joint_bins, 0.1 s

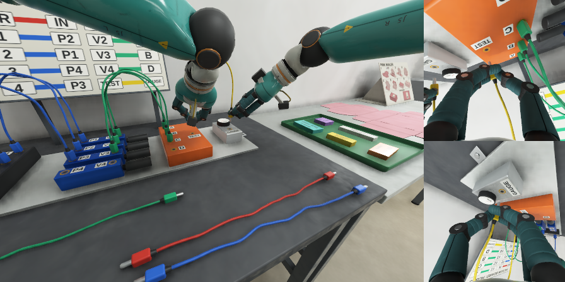R joints 78 44 -71 65 -69 41 32, 654 -72 104, 36 62 -70, -93 26 -24, 0, tips 0 -8 144, 12 -2 142, -12 13 147. L joints 93 29 -91 85 -136 80 173, 611 61 105, 67 25 -70, -5 96 28, 0, tips 0 9 145, 12 3 143, -12 -13 147. Torso joints 485. Base. Head 0 29. Camera 199 0 248, 88 0 -48, 0 -100 0

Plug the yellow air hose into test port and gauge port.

128 128 128 128 128 128 128 0 128 128 128 128 128 128 128 128 128 128 128 128 128 128 128 128 0 128 128 128 128 128 128 128 128 128 128 128 128 128 128 128
